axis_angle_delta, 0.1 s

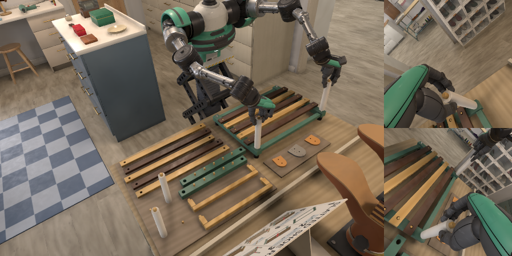R 633 -209 198, 0 0 -100, -6 100 0, 15, tips 15 29 124, 24 57 125, 6 61 125, -10 43 56, -22 42 51. L 638 189 197, 0 0 -100, -5 -100 0, 16, tips 15 -30 124, 24 -62 125, 6 -60 125, -10 -43 56, -22 -41 51. Base. Camera 1184 -773 839, -68 35 -65, 53 84 -11

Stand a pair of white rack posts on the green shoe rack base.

right position: 0.0 0.1 -0.4; rotation: -0.99 -0.07 -0.08 0.2; gripper: 0.0; thumb: 0.1 1.7 -0.5; index: -0.1 -0.8 -0.3; middle: 0.0 -0.9 -0.4; ring: 0.0 0.0 0.0; little: 0.1 -0.1 0.1
left position: 0.0 0.1 -0.4; rotation: -1.00 0.01 0.00 0.7; gripper: 0.1; thumb: 0.2 -1.6 -0.5; index: -0.1 0.8 -0.3; middle: 0.0 0.8 -0.3; ring: 0.0 0.0 0.0; little: 0.1 0.1 0.1
